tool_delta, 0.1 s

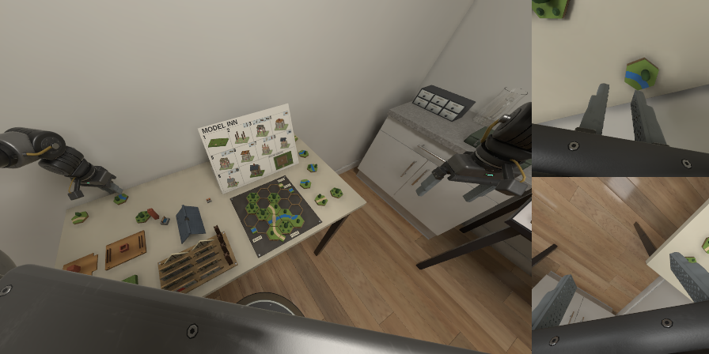R 484 395 272, 0 100 0, -99 0 15, 110. L -613 585 419, 2 99 16, -100 1 7, 27. Base. Head 9 50. Camera 675, 0 77 64, 100 0 0

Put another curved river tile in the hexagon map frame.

R500500500 L502528511496499484500 B500500500 E499500
